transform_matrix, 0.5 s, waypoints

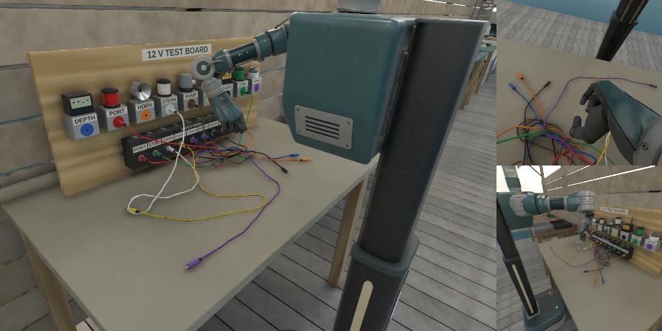R 469 -197 177, 16 -44 -88, -94 19 -27, 14, tips 17 26 106, 17 68 107, 7 43 74, -10 40 66, -21 39 60. Base. Camera -169 574 557, 53 -71 -46, -78 -62 5
matrix: -0.291 -0.943 0.161 0.469 -0.875 0.194 -0.443 -0.197 0.387 -0.269 -0.882 0.177; gripper: 0.014; thumb: 0.017 0.026 0.106; index: 0.017 0.068 0.107; middle: 0.007 0.043 0.074; ring: -0.010 0.040 0.066; little: -0.021 0.039 0.060
base: 0.000 0.000 0.000

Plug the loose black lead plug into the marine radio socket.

matrix: -0.671 -0.727 -0.148 0.444 -0.622 0.660 -0.421 -0.247 0.404 -0.191 -0.895 0.143; middle: 0.007 0.044 0.073
